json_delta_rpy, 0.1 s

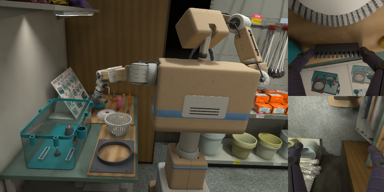R 390 -119 475, 0 0 -100, 0 100 0, 126, tips 0 -74 146, 0 74 147. L 489 591 32, 9 35 -93, -97 26 0, 85, tips 0 53 146, 0 -48 147. Base. Camera -893 325 711, 93 -7 -37, -5 -100 7

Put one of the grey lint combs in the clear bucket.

{"right": {"position": {"x": 0.0, "y": 0.4, "z": 0.0}}, "left": {"position": {"x": 0.1, "y": 0.0, "z": 11.0}, "rotation": {"roll": 0.0, "pitch": 0.0, "yaw": 1.8}, "grip": 0.55, "thumb": {"thumb_x": 0.0, "thumb_y": -1.4, "thumb_z": 0.1}, "index": {"index_x": 0.0, "index_y": 1.2, "index_z": 0.1}}}
